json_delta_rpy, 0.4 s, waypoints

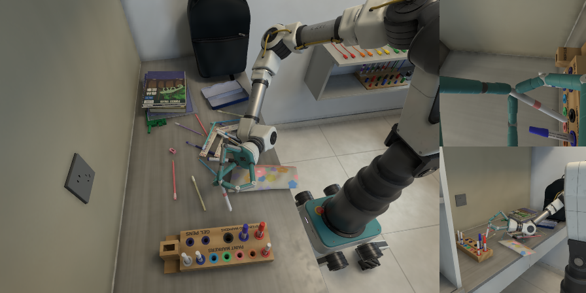R 588 -26 164, 74 64 23, -15 48 -86, 9, tips 0 -9 166, 10 6 167, -10 6 167. Base. Camera 622 250 697, -12 -60 -79, -97 23 -3

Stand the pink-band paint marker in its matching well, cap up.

{"arm": {"position": {"x": -16.9, "y": 67.4, "z": -1.2}, "rotation": {"roll": -11.5, "pitch": -10.5, "yaw": 26.1}, "grip": 0.00, "thumb": {"thumb_x": 0.0, "thumb_y": 1.6, "thumb_z": -0.8}, "index": {"index_x": -4.1, "index_y": -2.0, "index_z": -1.8}, "middle": {"middle_x": 3.7, "middle_y": -1.7, "middle_z": -1.9}}}
